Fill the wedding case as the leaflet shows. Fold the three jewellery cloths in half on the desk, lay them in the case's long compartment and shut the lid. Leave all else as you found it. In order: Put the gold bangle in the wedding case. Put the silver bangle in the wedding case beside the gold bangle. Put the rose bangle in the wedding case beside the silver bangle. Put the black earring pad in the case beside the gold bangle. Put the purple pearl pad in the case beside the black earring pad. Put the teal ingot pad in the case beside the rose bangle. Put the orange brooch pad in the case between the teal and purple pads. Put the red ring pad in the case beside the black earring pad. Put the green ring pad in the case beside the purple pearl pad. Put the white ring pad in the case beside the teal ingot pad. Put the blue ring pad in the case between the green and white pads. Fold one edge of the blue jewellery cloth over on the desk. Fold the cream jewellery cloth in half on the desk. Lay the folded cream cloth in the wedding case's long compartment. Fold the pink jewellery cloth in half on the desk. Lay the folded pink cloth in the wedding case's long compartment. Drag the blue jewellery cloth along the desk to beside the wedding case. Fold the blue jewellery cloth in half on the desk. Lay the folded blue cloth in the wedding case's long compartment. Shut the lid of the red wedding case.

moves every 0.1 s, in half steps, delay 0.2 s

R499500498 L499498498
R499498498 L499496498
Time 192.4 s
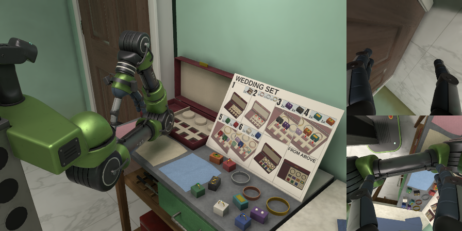C529 R460624474500600500551500586126t500425646i512574647m488574647e481649513 L428774625525588541455548425126t500575645i512426647m488426647e378707541

R499492498e500498500 L499492498e501490504
R499484498e500488500 L500484500e501482504
R499476498e500482500 L500476500e501474504
R499470498e500474500 L499468498e501466502
R499462498e500468500 L499460498e501458502
R498456499e500460500 L499454498e501452502
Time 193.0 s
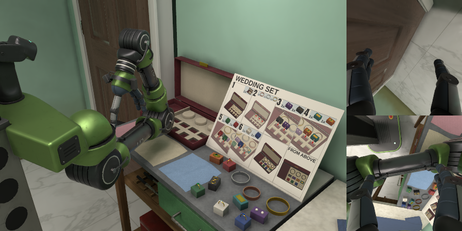C529 R460621474500600500551501586126t500425646i512574647m488574647e481647513 L428771625525588541455548425126t500575645i512426647m488426647e378705541

R497448497e500452500 L499446498e501450502
R498442499e500444500 L498440499e501448502
R499440498e502444499 L498438499e501446502
R499442498e502446499 L500442500e501444504
R499444498e502448499 L500444500e503446503
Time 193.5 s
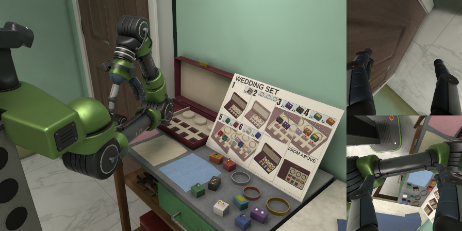C529 R460611474500600500551500586126t500425646i512574647m488574647e481636513 L428761625525588541455548425126t500575645i512426647m488426647e378695541

R499450498e500454500 L500448500e503448503
R499452498e500456500 L499450498e501450502
R499452496e500456500 L499450498e501450502
R499452496e500456500 L499450498e501448502
R499450498e500454500 L499448498e501446504
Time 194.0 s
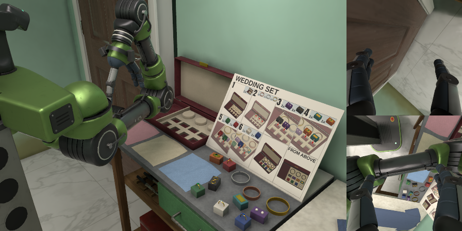C529 R460599474500600500551501586126t500425646i512574647m488574647e481625513 L428749625525588541455548425126t500575645i512426647m488426647e378684541

R499450498e500454500 L499450498e501446504
R499450498e500456500 L499450498e501446504
R498448499e500454500 L499448498e501446504
R498450499e500454500 L499446498e501446504
R498450499e500454500 L499448498e501446504
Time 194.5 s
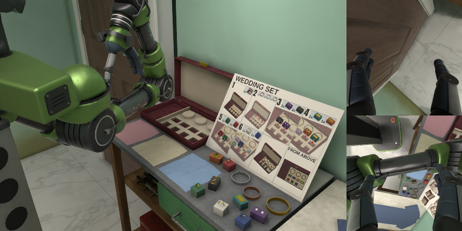C529 R460588474500600500551500586126t500425646i512574647m488574647e481614513 L428738625525588541455548425126t500575645i512426647m488426647e378673541

R499448496e502452499 L498446499e501446504
R499448498e502452499 L498448501e501446504
R499448498e502452499 L500448500e501446504
R499450498e500456500 L499450498e503448503
R499450498e500454500 L499448498e503448503
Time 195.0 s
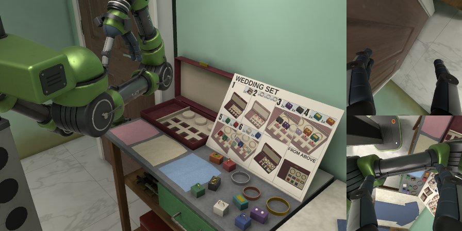C529 R460577474500600500551500586126t500425646i512574647m488574647e481602513 L428727625525588541455548425126t500575645i512426647m488426647e378662541

R499452496e500456500 L499448498e501448502
R499452496e500456500 L499450498e501448504
R499452496e500456500 L499450498e503448503
R499452498e500456500 L499452498e501448504
R498452499e500456500 L499450498e501448504
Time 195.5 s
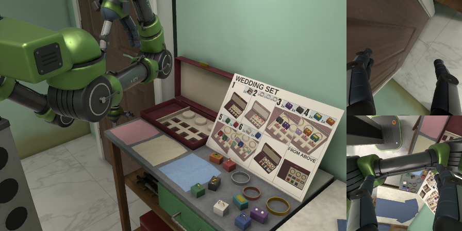C529 R460567474500600500551500586126t500425646i512574647m488574647e481591513 L428717625525588541455548425126t500575645i512426647m488426647e378651541

R498452499e500458500 L499452498e501448504
R499450498e500454500 L498448499e501448504
R499452496e502456499 L498450499e501448504
R499450496e502454499 L498448499e501448504
R499452496e500458500 L499452498e503446503
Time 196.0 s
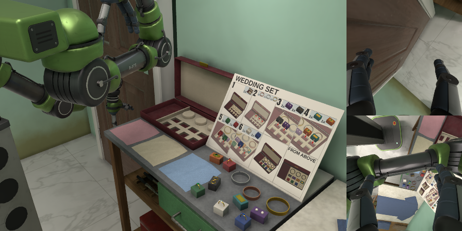C529 R460555474500600500551501586126t500425646i512574647m488574647e481581513 L428705625525588541455548425126t500575645i512426647m488426647e378641541

R499448498e500454500 L499448498e503446503
R499450498e500456500 L499450498e503446503
R498452499e500456500 L499450498e503446503
R498452499e500456500 L499450498e503446503
R499450498e500454500 L499448498e503446503
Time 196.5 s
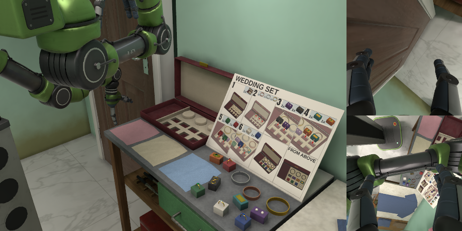C529 R460544474500600500551501586126t500425646i512574647m488574647e481570513 L428695625525588541455548425126t500575645i512426647m488426647e378630541

R499450496e502454499 L499448498e503446503
R499450496e502454499 L499448498e503446503
R499450496e500454500 L499448498e503446503
R499452498e500456500 L499450498e503446503
R499456498e499462498 L498456499e503446503
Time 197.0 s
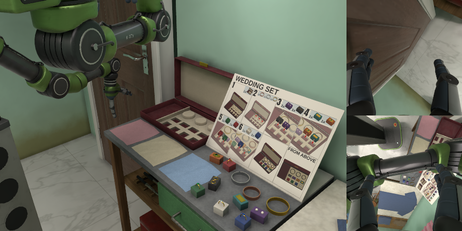C529 R460535474500600500551500586126t500425646i512574647m488574647e481559513 L428685625525588541455548425126t500575645i512426647m488426647e378619541

R498464499e499470498 L498464499e503446505
R497472497e499478498 L498472499e503458505
R497480497 L499478498e503472503
Le503486503
R499494498
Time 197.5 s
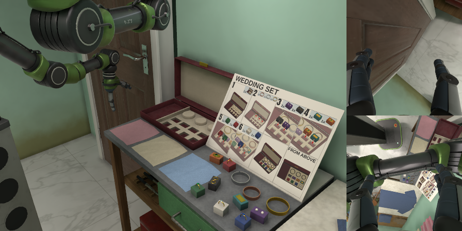C529 R460525474500600500551500586126t500425646i512574647m488574647e481550513 L428675625525588541455548425126t500575645i512426647m488426647e378608541

hold
hold
hold
R499496496 L499494496
R499486496e502490499 L499484496e503482503
R499468496e500474500 L499468498e503464503
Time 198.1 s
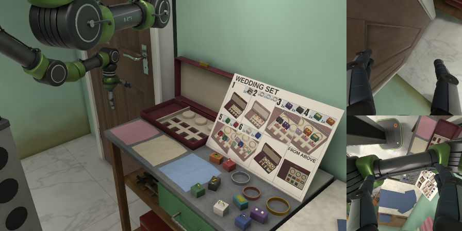C529 R460524474500600500551501586126t500425646i512574647m488574647e481549513 L428674625525588541455548425126t500575645i512426647m488426647e378607541

R499452498e500456500 L499450498e503450503
R497444497e500448500 L498442499e501446504
R497446497e500450500 L497444497e501446504
R497456497e499462498 L498456499e503446505
L499474498e503462505
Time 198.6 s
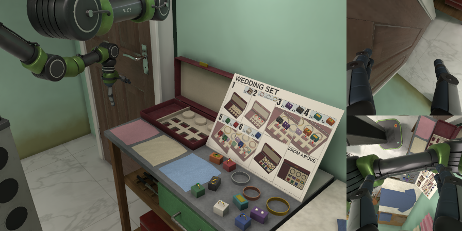C529 R460517474500600500551500586126t500425646i512574647m488574647e481542513 L428667625525588541455548425126t500575645i512426647m488426647e378601541

hold
hold
hold
hold
hold
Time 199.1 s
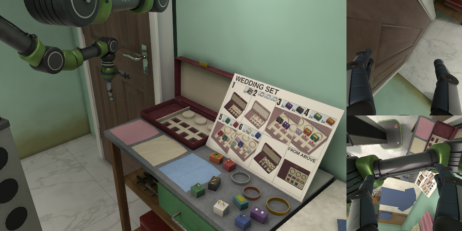C529 R460511474500600500551500586126t500425646i512574647m488574647e481537513 L428661625525588541455548425126t500575645i512426647m488426647e378594541

R499498496
R501498496
R502494491496502501500
R506492484490504501500
R510486475482508501500
R514482467476510502500
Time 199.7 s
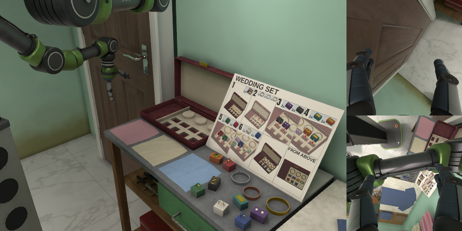C529 R460511473499600498552502585126t500425646i512574647m488574647e481536513 L428661625525588541455548425126t500575645i512426647m488426647e378594541

R517476461470512504500
R519470454464514505500
R522466449456516507500
R518466452450516513500
R513474463450514521500
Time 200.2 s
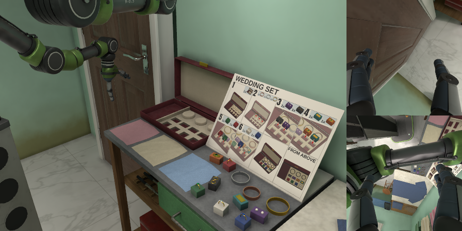C529 R464506465496597477559521578126t500425646i512574647m488574647e486538510 L428661625525588541455548425126t500575645i512426647m488426647e378594541

R504482476456512528500
R500488485459512531500
R498490492460514535500
R501490496457514540500
R504488501456516545500
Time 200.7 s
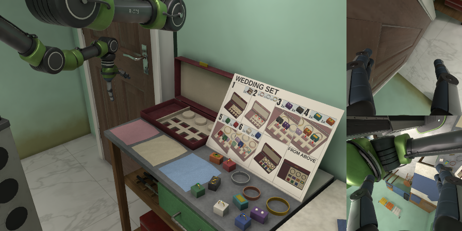C529 R466501458475581447558556558126t500425646i512574647m488574647e493549503 L428661625525588541455548425126t500575645i512426647m488426647e378594541

R510484506454518547500
R516482512453520549500
R522482519451522552500
R531482525451524556500
R542484533450524561500
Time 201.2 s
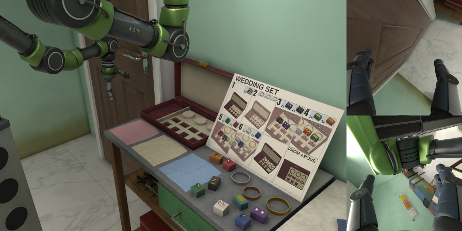C529 R467497459444544430538589526126t500425646i512574647m488574647e494570492 L428661625525588541455548425126t500575645i512426647m488426647e378594541

R552490540448526563500
R564500547449528565500
R577510550447532567500
R590522553448534569500
R601538554448534571500
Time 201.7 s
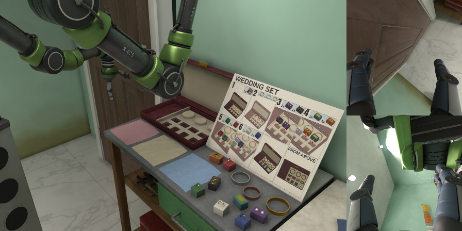C529 R478493469423485438493599485126t500425646i512574647m488574647e489592474 L428661625525588541455548425126t500575645i512426647m488426647e378594541

R611558552449534573500
R620578547447536576500
R626600540447538576500
R628624531448538578500
R625648519450538579500
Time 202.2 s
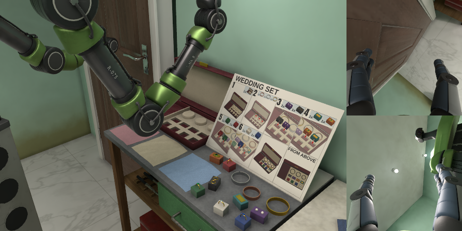C529 R503504481438425476436566460126t500425646i512574647m488574647e473610452 L428661625525588541455548425126t500575645i512426647m488426647e378594541

R619672506450538579500
R607692491450538579500
R599716474449540581500
R613754448440554588500
R639788416424572590500
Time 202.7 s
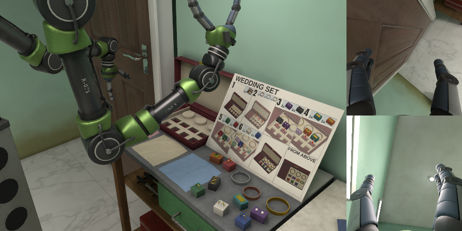C529 R532540485492403523404501471126t500425646i512574647m488574647e447619433 L428661625525588541455548425126t500575645i512426647m488426647e378594541

R649810383412580589500
R628820357405572589500
R586806356405556587500
R550744390399534574500
R531654438388514556500
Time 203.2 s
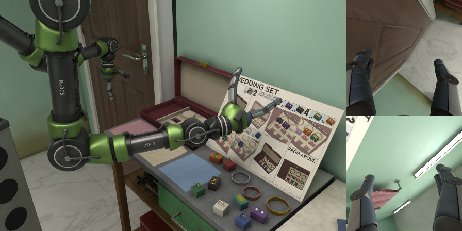C529 R562606464569451554428443540126t500425646i512574647m488574647e426619427 L428661625525588541455548425126t500575645i512426647m488426647e378594541

R529576468380500539500
R527530468378494532500
R521508455384494530500
R511496437390498531500
R501484423399502532500
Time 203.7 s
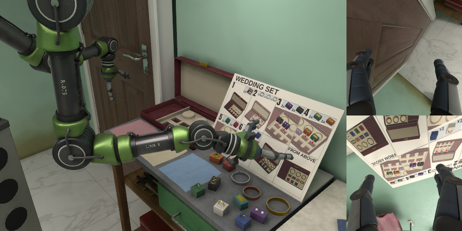C529 R569637452578530554450479584126t500425646i512574647m488574647e430619429 L428661625525588541455548425126t500575645i512426647m488426647e378594541

R490470414408506534500
R481460410416510534500
R471456412427512536500
R466462426442512538500
R467478446460508544500
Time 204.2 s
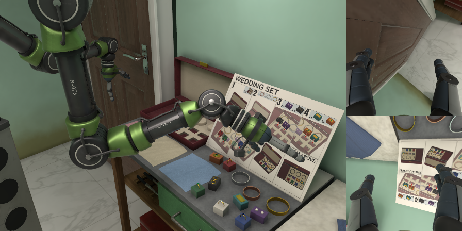C529 R568633433565575512450530582126t500425646i512574647m488574647e440620429 L428661625524588541455548425126t500575645i512426647m488426647e378594541

R472498472479504547500
R480514495494498549500
R482520511502494549500
R484518519506490546500
R484512519507488542500
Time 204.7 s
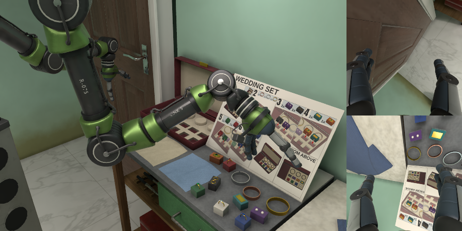C529 R561632424536593491442530576126t500425646i512574647m488574647e451619431 L428661625524588541455548425126t500575645i512426647m488426647e378594541

R484508517507488535500
R483502515508488529500
R485500512507490525500
R488496511505490519500
R492496508504492514500
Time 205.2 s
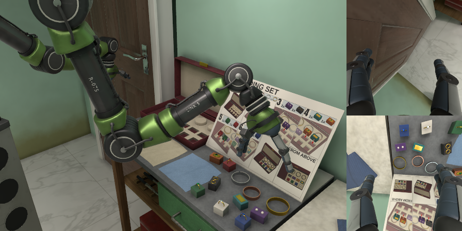C529 R557635428509600498430508571126t500425646i512574647m488574647e462617432 L428661625524588541455548425126t500575645i512426647m488426647e378594541

R493498506503496510500
hold
hold
hold
hold
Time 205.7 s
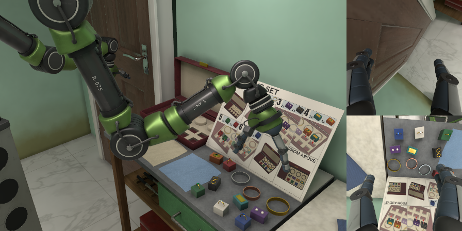C529 R556634430500600500427500568126t500425646i512574647m488574647e466616432 L428661625524588541455548425126t500575645i512426647m488426647e378594541

hold
R498496499
R495496497
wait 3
R499502498500498500500t500502500i500498500m500498500
R504510499500494500500t500511500i500489500m500489500
R512522497500488500500t500512500i500488500m500488500
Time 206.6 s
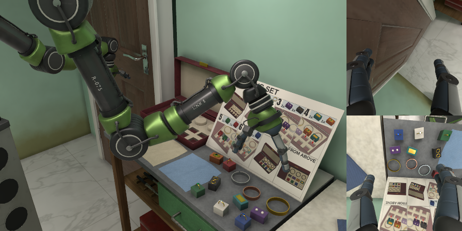C529 R556634430500600500427500568126t500425646i512574647m488574647e466616432 L428661625524588541455548425126t500575645i512426647m488426647e378594541

R517534495500484500500t500511499i500489499m500489499
R521544493499480498500t500511499i500490499m500490499
R525548492499478498500t500511500i500489500m500489500
R525552492501478498500t500505500i500499500m500499500
R527552493502476499500t500510501i500492501m500492501
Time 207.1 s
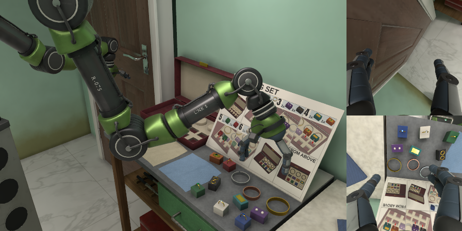C529 R558639429499600500422500563104t500439645i512559647m488559647e465616432 L428661625524588541455548425126t500575645i512426647m488426647e378594541

R527552493500476500500t500503500i500496500m500496500
R527552493499476498500t500504500
R527552493499476498500t500503500i500498500m500498500
R525552493501476498500t500517499i500488500m500488500
R525548493499478498500t500501500i500498500m500498500
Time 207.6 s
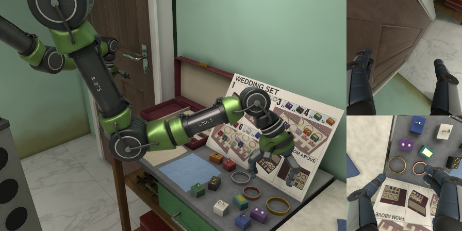C529 R565652427499600500411499546082t500451646i512549647m488549647e466616431 L428661625524588541455548425126t500575645i512426647m488426647e378594541

R521544493499482498500t500496500
R517532495499486498500
R510520497502490499500
R504510499
R499502498
